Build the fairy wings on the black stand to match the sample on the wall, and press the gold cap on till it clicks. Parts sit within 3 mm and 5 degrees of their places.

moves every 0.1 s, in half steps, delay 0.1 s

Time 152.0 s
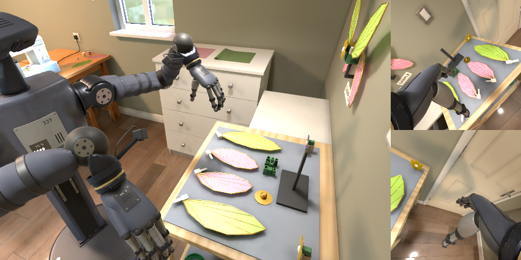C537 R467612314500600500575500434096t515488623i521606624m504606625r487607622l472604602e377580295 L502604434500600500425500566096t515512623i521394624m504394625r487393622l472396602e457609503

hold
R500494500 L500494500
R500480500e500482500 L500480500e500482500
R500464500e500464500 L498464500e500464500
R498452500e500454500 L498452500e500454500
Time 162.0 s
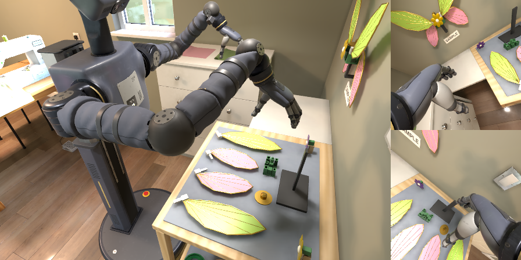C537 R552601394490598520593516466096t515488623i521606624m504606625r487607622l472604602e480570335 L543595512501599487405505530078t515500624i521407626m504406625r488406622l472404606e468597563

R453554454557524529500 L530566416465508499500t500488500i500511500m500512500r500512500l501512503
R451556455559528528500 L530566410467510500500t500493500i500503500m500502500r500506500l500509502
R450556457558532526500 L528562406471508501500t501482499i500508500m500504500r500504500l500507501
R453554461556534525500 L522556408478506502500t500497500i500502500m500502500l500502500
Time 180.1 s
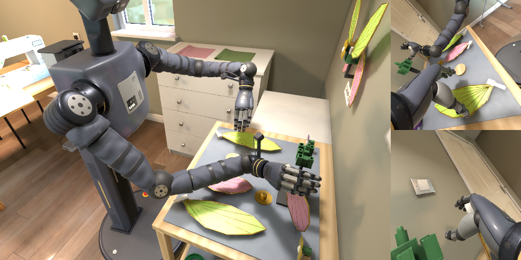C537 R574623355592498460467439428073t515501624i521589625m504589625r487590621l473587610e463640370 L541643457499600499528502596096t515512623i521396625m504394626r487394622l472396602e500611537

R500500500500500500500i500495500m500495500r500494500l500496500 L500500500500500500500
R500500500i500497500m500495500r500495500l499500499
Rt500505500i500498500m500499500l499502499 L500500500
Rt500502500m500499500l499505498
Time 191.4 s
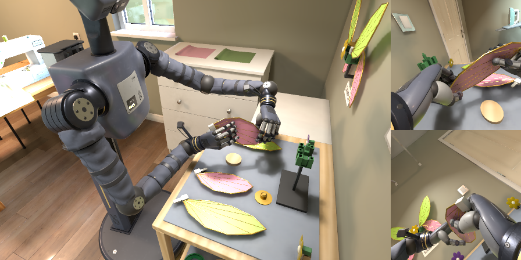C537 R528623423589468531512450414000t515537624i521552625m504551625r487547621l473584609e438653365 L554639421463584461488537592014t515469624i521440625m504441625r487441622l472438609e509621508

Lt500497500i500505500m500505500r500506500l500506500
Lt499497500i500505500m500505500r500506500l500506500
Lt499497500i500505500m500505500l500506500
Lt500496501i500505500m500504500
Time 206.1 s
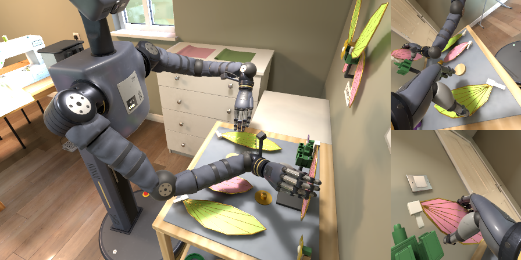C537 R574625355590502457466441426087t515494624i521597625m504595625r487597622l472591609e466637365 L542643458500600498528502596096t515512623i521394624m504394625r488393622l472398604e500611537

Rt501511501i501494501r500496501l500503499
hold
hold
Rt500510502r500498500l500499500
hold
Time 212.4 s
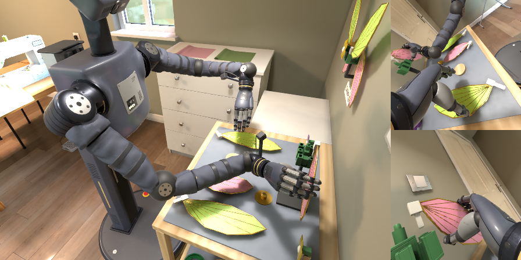C537 R574625355590502457466441426087t515494624i521597625m504595625r487597622l473592608e466637365 L542643458500600498528502596096t515512623i521394624m504394625r488393622l472397603e500611537

hold
hold
hold
hold
hold
hold
hold
hold
hold
Rt500510502i499494501r501498500
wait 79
R500504502
R500508502
R500510502
R499512502
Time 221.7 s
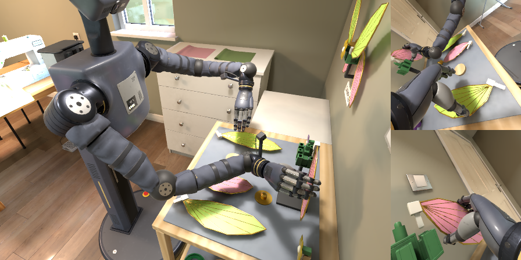C537 R575626355590502457466441426087t515494624i521597625m504595625r487597622l473592608e466637366 L542643458500600498528502596096t515512623i521394624m504394625r488393622l472397603e500611537

R499514502
R500512500
R500506500
R500502500
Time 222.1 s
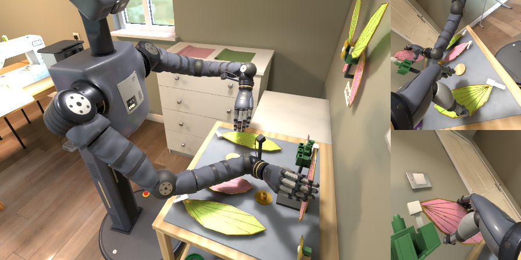C537 R575629355590502457466441427087t515494624i521597625m504595625r487597622l473592608e466637367 L542643458500600498528502596096t515512623i521394624m504394625r488393622l472397603e500611537

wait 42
Ri501494501m499499500r499497500
hold
hold
hold
hold
hold
hold
hold
hold
hold
hold
hold
hold
hold
hold
hold
Ri499494501m501499500r501497501l499500500
hold
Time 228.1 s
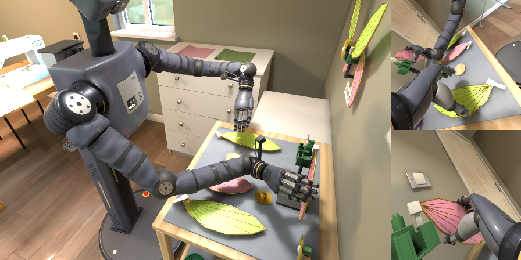C537 R575629355590502457466441426087t515494624i522597625m504594625r487597622l472592608e466637367 L542643458500600498528502596096t515512623i521394624m504394625r488393622l472397603e500611537

hold
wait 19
Lt500504499i500495498m500498499
Lt500512495i500486493m500491495r500495497l500496498
Lt499518489i500482489m500486491r500486492l499491494
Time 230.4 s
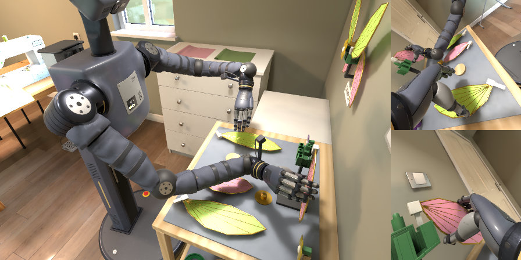C537 R575629355590502457466441426087t515494624i521597625m504595625r487597622l472592608e466637367 L542643458500600498528502596096t515520620i521385620m504388622r488390620l472395602e500611537

Lt500518488i500482486m500480486r500484489l498484487
Lt499512489r500484488l498483485
Lt500506493i500494493m500491492
Lr500493494l499494493
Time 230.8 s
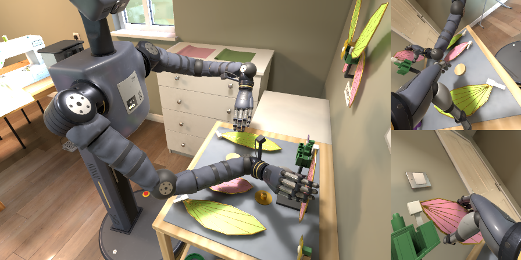C537 R575629355590502457466441426087t515494624i521597625m504595625r487597622l472592608e466637367 L542643458500600498528502596096t515535608i521371608m504371610r488372607l470378588e500611537

Li500499499
Lt500497504i500505505m500505505r500506505l502506506
R500504500 Lt500489509i500512510m500511510r500512510l502511511
R500508500 Lt500489509i500513510m500512510r500512509l502510510
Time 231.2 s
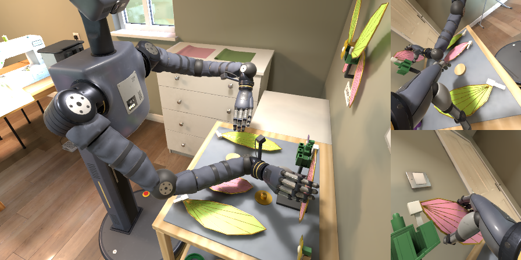C537 R575629355590502457466441426087t515494624i521597625m504595625r487597622l472592608e466637367 L542643458500600498528502596096t515532611i521376612m504375613r488376611l471382592e500611537

R498514500500502500500 Lt500490507i500513509m500513509r500512508l501509508
R498520500 Lt500494504i500511507m500511507r500510507l500504504
R498522500 Lt500496502i500505503m500506503r500504503l500504503
R500520500t500507501i501496501r500499500l501500500 Lt500496502i500504502m500504502r500504502l500503502
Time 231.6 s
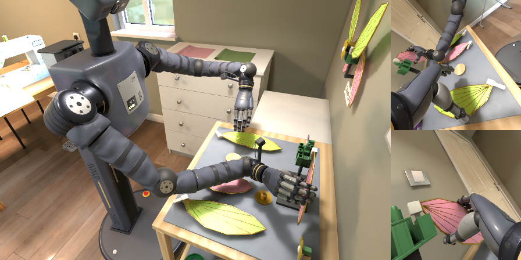C537 R574633355590502456465441427087t515494624i521597625m504595625r487597622l472592608e466637369 L542643458500600498528502596096t515521618i521390622m504389623r488389619l472391599e500611537

R500514500t500502500i500499500m500499500l501500500 Lt500494503
R500508500t500499500i500501500m500501500r500501500l500501500 Lt500499500i500503501m500502501
R498504500t500498500i499502500m500503500r500502500 Lt500497500i500505502m500503501
R494502501t500497500i500503500m500504500r500504500l500502499 Lt500499500i500499500m500501500
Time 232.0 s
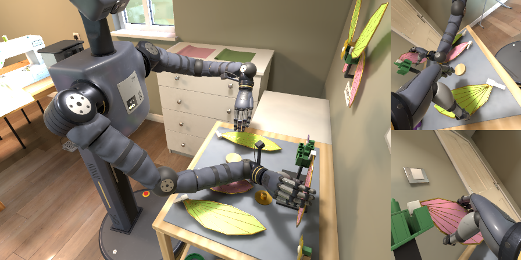C537 R574636356590502456465441427091t515492624i521599625m504596625r487598622l472593608e466637370 L542643458500600498528502596096t515517620i521393623m504392624r488391620l472395602e500611537

R483500506t500497500i500501501m500506500r500505500l500505498e489508488 Lt500495502i501500500
R471498509498498500500t500493498i500508498m500511499r500509499l499513493 Lt500494502i500501500m500501500
R463496509497494505500t500495498r500506499l500510495 Lt500494502
R461496508494488510500t500497499i500505498m500506499r500505499l501504497 Lt500503500i500497499m500499500
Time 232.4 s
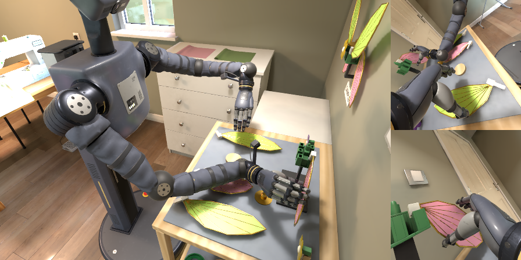C537 R568635358591504459470439427096t515485622i521604625m504607624r487607621l472603603e461641365 L542643458500600498528502596096t515510622i521394623m504393624r488391620l472395602e500611537

R465496501490480517500l500504498 Lt500502500i500499500m500499500
R472496495485472522500l499504498 Lt500497501i500502501m500501500
R475496490482468525500t500501500e440502410 Lt501502500i500499500m500499500
R478496487482464527500e442488403
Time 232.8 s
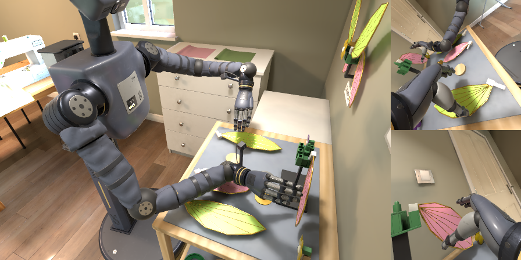C537 R562635358596515475492429430096t515485622i521605624m504608624r487609621l472607601e448644350 L541643458500600498528502596096t515511623i521394624m504393624r488391620l472394601e500611537

R478496487482460527500 Li500498499
R476496488482460525500l500501499
R474496486482460525500
R472498487482460525500l500502499
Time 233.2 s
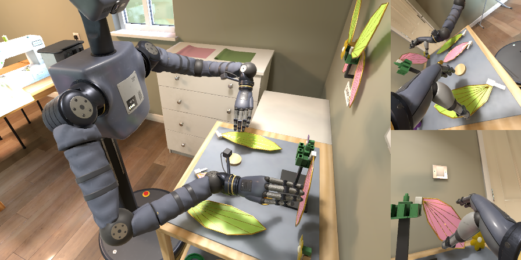C537 R557635356594533500527423443096t515485622i521605624m504608624r487609621l472605602e436638330 L541643458500600498528502596096t515515622i521392623m504392624r488391620l472394601e500611537

R467498486481460523500l500502499 L497502495
R465500484481458521500 L495502487
R461500485481458521500 L486504471
R459500484480458520500 L480506456
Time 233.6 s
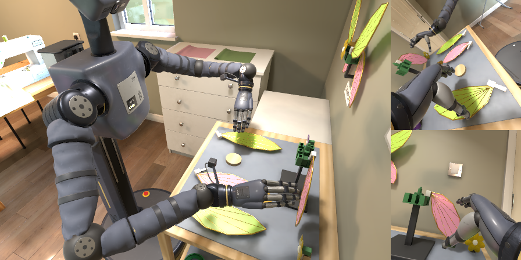C537 R549636354584550522555423467096t515485622i521606624m504608624r487609621l472607601e426623313 L540643454500600498528502596096t515515622i521392623m504392624r488391620l472394601e500612536

R455502485480458518500 L474508441
R452504483480458518500 L471508429
R448504484478458518500 L468510426e519514460
R447506485476458519500 L468510426500498500500
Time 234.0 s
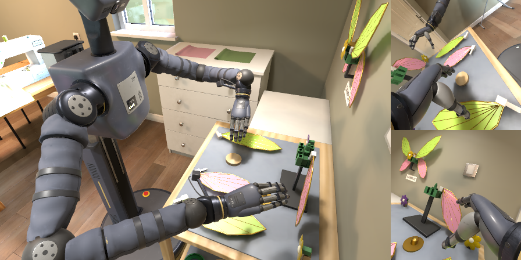C537 R538637351566565537570429500096t515485622i521606624m504608624r487609621l472607601e416611305 L534646440499600498528502596096t515515622i521392623m504392624r488391620l472394601e504615528

R443506486475458517500 L468512426
R441506486475458515500 L468512426
R439506489473458515500 L467510426
R437506489471460516500 L468510426
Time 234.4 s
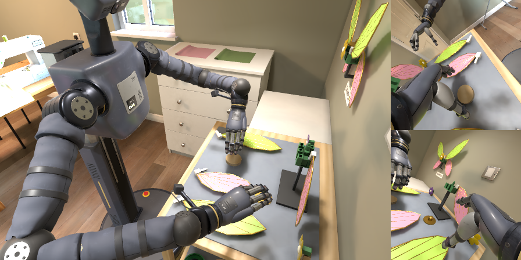C537 R524639348545580540572441536096t515485622i521606624m504608624r487609621l472607601e409609303 L527648423499600499527501596096t515515622i521392623m504392624r488391620l472394601e507620517

R438504491471462516500 L468510426
R436504494471462516500 L468510426
R436506494471462516500 L467510426
R436504494469464516500 L469512427
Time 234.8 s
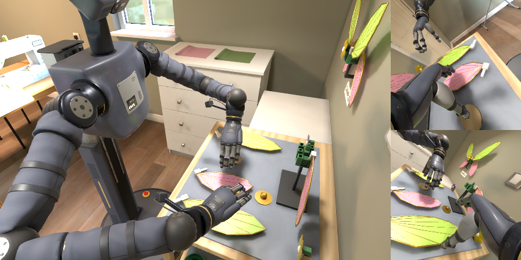C537 R507641346523593529562463570096t515485622i521606624m504608624r487609621l472607601e406601301 L519651405499600499527501596096t515515622i521392623m504392624r488391620l472394601e509623503

R435504496468464519500 L470516433
R437504498468466519500 L475522442
R444504498471470516500 L481528459
R452504498475474515500 L490532476
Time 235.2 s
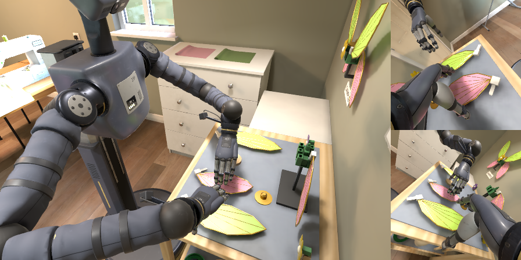C537 R495642344508599512547486587096t515485622i521606624m504608624r487609621l472607601e406596299 L515655394499600499527501596096t515515622i521392623m504392624r488391620l472394601e509626493

R465504501480482511500 L495528489
R478504502487490507500 L499522496
R490502501495494503500 L500512500
hold
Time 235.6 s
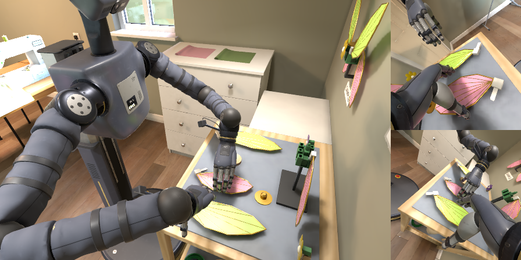C537 R489643344501600502539498592096t515485622i521606624m504608624r487609621l472607601e406595299 L514660393499600499527502596096t515515622i521392623m504392624r488391620l472394601e508628492

hold
L500506502
L499514502
L499526502
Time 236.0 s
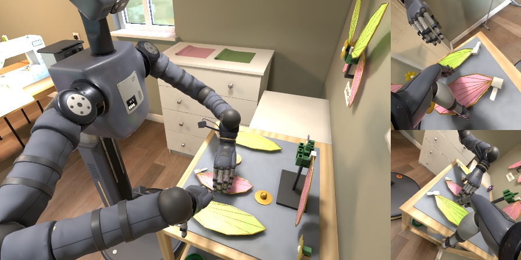C537 R489643344501600502539498592096t515485622i521606624m504608624r487609621l472607601e406595299 L514662393499600498527502596096t515515622i521392623m504392624r488391620l472394601e507629492

L500532502501500498500
L500532502
L500524500
L500514500
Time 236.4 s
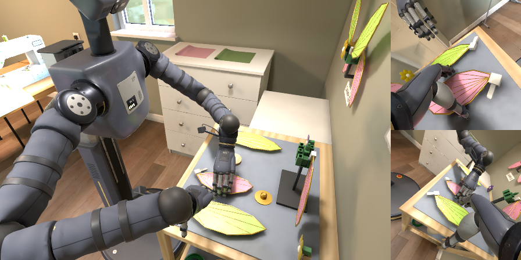C537 R489643344501600502539498592096t515485622i521606624m504608624r487609621l472607601e406595299 L514668393500600499527501596096t515515622i521392623m504392624r488391620l472394601e505631492

L500506500
hold
hold
Lt500494502i500503502m500504501r500504501l500504502
Lt500486502i500511503m500512501r500511501l500510505
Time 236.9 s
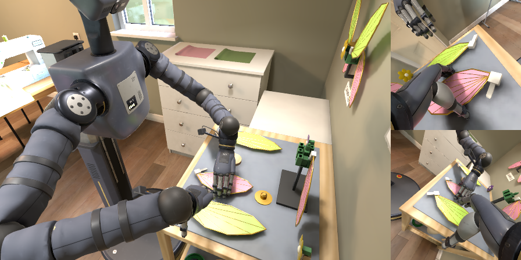C537 R489643344501600502539498592096t515485622i521607624m504608624r487609621l472607601e406595299 L514669393500600499527501596096t515515622i521392623m504392624r488391620l472395602e505631492

Li500511503m500512501l500510505
Li500509501m500513500r500513501l500512504
Lt499501500i500500501m500512500r500502501l500506502
Li500499500m500512500l499504500
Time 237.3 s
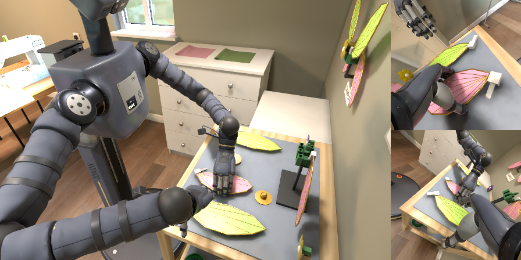C537 R489643344501600502539498592096t515485622i521607624m504608624r487609621l472607601e406595299 L514669393500600499527501596088t516507623i521401626m504406625r488403622l473414610e505631492

Lt499491501i500503500m500499500r500501500l499492497
Lt500484502i500509501r500499500
Li500507500r500500499
Lt502485502i500506500l499496499
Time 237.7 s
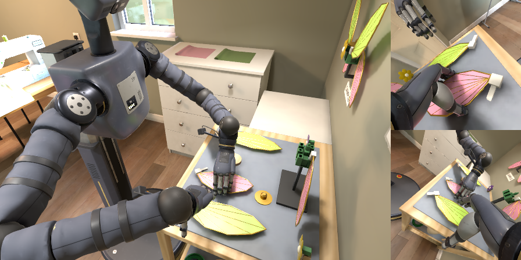C537 R489643344501600502539498592096t515485622i521607624m504608624r487609621l472607601e406595299 L514669393500600499527501596088t515506624i521401626m504405625r488402622l473410609e505631492

Lm500502500r500501500
Lt501488502r500504501
hold
hold
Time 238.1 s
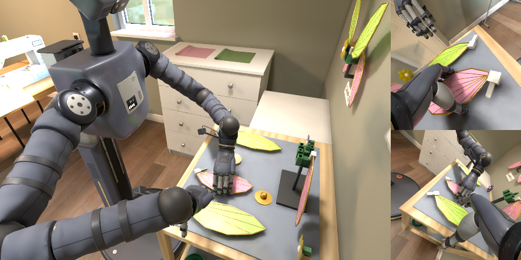C537 R489643344501600502539498592096t515485622i521607624m504608624r487609621l472607601e406595299 L514669393500600499527501596086t516504624i521401625m504405625r488402621l472408608e505631492

hold
L500496500
L500486500t499489501r500502500
L500474500498500500500
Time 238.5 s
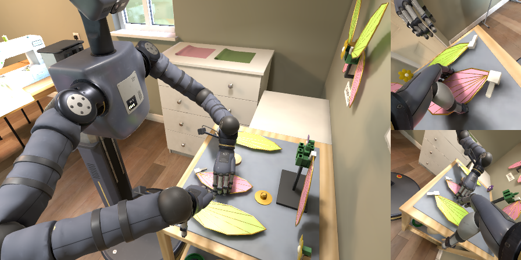C537 R489643344501600502539498592096t515485622i521607624m504608624r487609621l472607601e406595299 L514668393500600499527501596086t516504624i521401625m504404625r487402621l472407608e506631492

L502468501492494500500
L505468503485488498500
L507476504474484496500t499490501r500504501
L511482503466478494500
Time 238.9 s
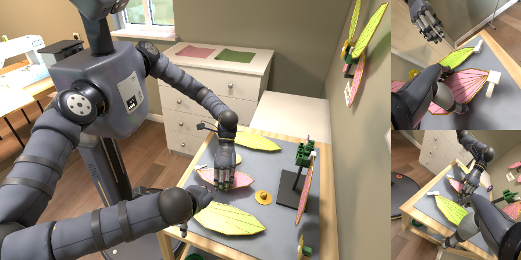C537 R489643344501600502539498592096t515485622i521607624m504608624r487609621l472607601e406595299 L515661393502599487520512597086t516504624i521401625m504404625r487402621l472407608e504632498

L516488504461474493500
L518490506459472494500
L522490507457472494500r500502500
L525488508455474495500
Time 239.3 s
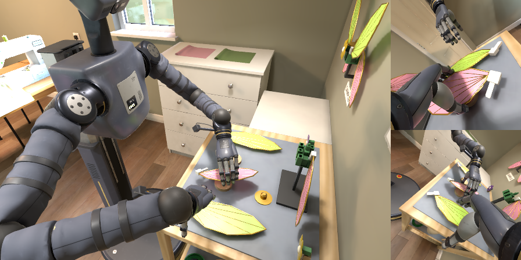C537 R489643344501600502539498592096t515485622i521607624m504608624r487609621l472607601e406595299 L521658393514589456499544590086t516504624i521401625m504405625r487402621l472407608e493639509

L532486510455474495500
L538484513456474497500
L543482514456474499500
L547480515455476501500
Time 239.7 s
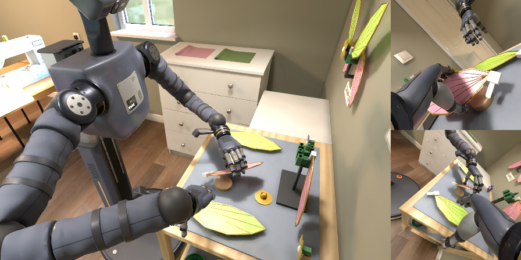C537 R489643344501600502539498592096t515485622i521607624m504608624r487609621l472607601e406595299 L528654395524572435486568572086t516504624i521401625m504405625r487402621l472407608e483644515

L556478517455476501500
L565474520457474503500
L570472523458472505500t499490501r501503501e531474509
L572466523458474507500e510498491
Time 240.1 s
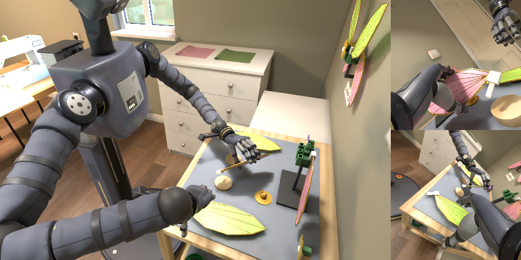C537 R489643344501600502539498592096t515485622i521607624m504608624r487609621l472607601e406595299 L544647399538547420471588538086t516504624i521401625m504405625r488402622l472407608e490636520

L572462523459474509500e501510479
L576462524457472509500
L576464522457470511500
L573462520460470512500
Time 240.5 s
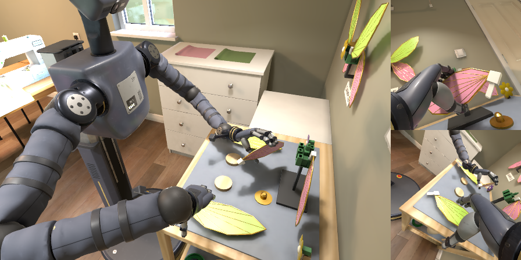C537 R489643344501600502539498592096t515485622i521607624m504608624r487609621l472607601e406595299 L559639404551526418462592506086t515504624i521402625m504405625r488402622l472407608e490639514

L571460519462468512500
R500500502 L567462518462466514500
R501502506 L562464515462466514500r500502500
R505506511 L557464512464464513500e493520423
